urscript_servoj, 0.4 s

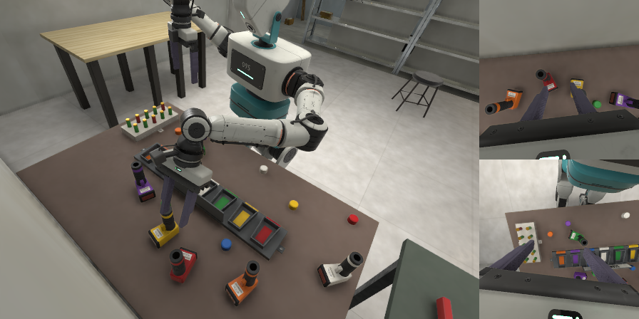R joints 135 36 -98 107 -50 98 -109, 349 -130 323, 0 0 -100, 0 100 0, 128. L joints 97 40 -85 67 -104 85 44, 661 338 194, 36 11 -93, 30 -95 0, 56. Torso joints 301. Base. Camera 779 674 747, -50 -51 -70, -77 63 9
servoj([2.3526, 0.6213, -1.7090, 1.8615, -0.8731, 1.7020, -1.8992]) # right
rq_move(0) # right
servoj([1.6947, 0.7013, -1.4897, 1.1722, -1.8156, 1.4810, 0.7720]) # left
rq_move(143) # left
set_torso([0.301])
set_base([0.000, 0.000, 0.0000])

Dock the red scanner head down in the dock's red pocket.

servoj([1.6350, 0.6679, -1.4858, 0.8909, -1.8346, 1.3366, 0.5589]) # left
